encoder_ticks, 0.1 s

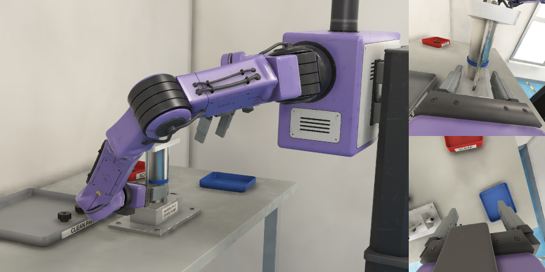R joints 89 56 85 127 -85 -97 108, 467 -174 983, 35 -3 -94, -10 -100 0, 94. L joints 79 64 56 93 31 -67 62, 443 179 909, 6 -99 -14, -100 -7 0, 66. Torso joints 798. Base. Camera -411 1482 1348, 47 -86 -19, -88 -48 3
3056,2690,3015,3488,1083,943,3274,94,2950,2778,2688,3108,2395,1285,2753,66,798,0,0,2048

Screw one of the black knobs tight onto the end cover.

3056,2690,3015,3488,1083,943,3274,94,3012,2835,2657,3091,2343,1239,2831,66,798,0,0,2048
